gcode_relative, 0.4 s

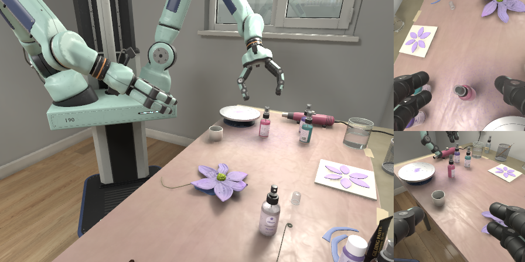R 492 140 955, -2 86 -51, 100 1 -1, 93, tips 0 -63 177, 15 53 178, -15 53 178. L 423 525 930, 62 -7 -78, -43 -87 -26, 94, tips 0 63 177, 15 -53 178, -15 -53 178. Camera 1217 9 1180, -87 28 -41, 31 95 1

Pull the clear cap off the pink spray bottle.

T1 G91 G1 X-9.4 Y88.9 Z-31.0 A1.1 B0.0 C3.2 S80.0
T1 M100 (thumb) 0.0 4.9 0.0
T1 M100 (index) 0.0 1.4 0.0
T1 M100 (middle) 0.0 1.4 0.0
T2 G91 G1 X3.1 Y-0.9 Z-1.4 A0.4 B0.6 C0.2 S63.1
T2 M100 (thumb) 0.0 -11.3 0.0
T2 M100 (index) 0.0 14.3 0.0
T2 M100 (middle) 0.0 14.3 0.0
